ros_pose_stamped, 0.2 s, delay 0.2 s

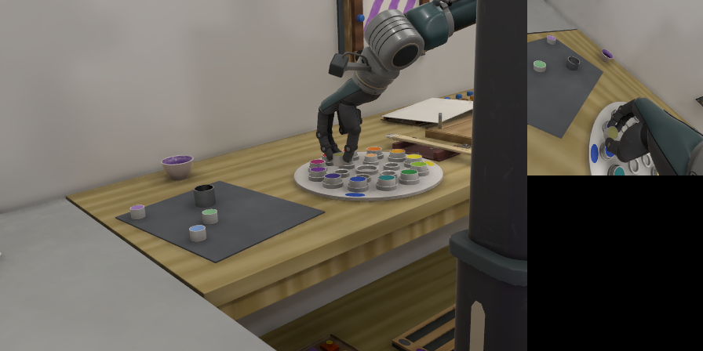R 381 -73 81, 0 1 -100, 97 23 0, 17, tips 16 31 124, 24 63 125, 6 63 125, -10 41 57, -22 40 51. Base. Camera -471 439 372, 87 -37 -31, -41 -91 -7
pose: {position: {x: 0.3807, y: -0.0731, z: 0.0809}, orientation: {x: -0.619, y: -0.785, z: -0.005, w: 0.003}}
gripper: {position: 0.0168}
thumb: {thumb_x: 0.0155, thumb_y: 0.0310, thumb_z: 0.1238}
index: {index_x: 0.0240, index_y: 0.0630, index_z: 0.1249}
middle: {middle_x: 0.0061, middle_y: 0.0626, middle_z: 0.1248}
ring: {ring_x: -0.0098, ring_y: 0.0406, ring_z: 0.0570}
little: {little_x: -0.0216, little_y: 0.0405, little_z: 0.0515}
base: {forward: 0.0000, left: 0.0000, turn_left: 0.000}

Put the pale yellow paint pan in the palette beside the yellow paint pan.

pose: {position: {x: 0.4208, y: -0.1757, z: 0.0752}, orientation: {x: -0.651, y: -0.759, z: -0.004, w: 0.003}}
gripper: {position: 0.0021}
thumb: {thumb_x: 0.0173, thumb_y: 0.0503, thumb_z: 0.1172}
index: {index_x: 0.0227, index_y: 0.0534, index_z: 0.1219}
middle: {middle_x: 0.0053, middle_y: 0.0530, middle_z: 0.1209}
ring: {ring_x: -0.0099, ring_y: 0.0424, ring_z: 0.0561}
little: {little_x: -0.0212, little_y: 0.0405, little_z: 0.0512}
base: {forward: 0.0001, left: 0.0000, turn_left: 0.000}
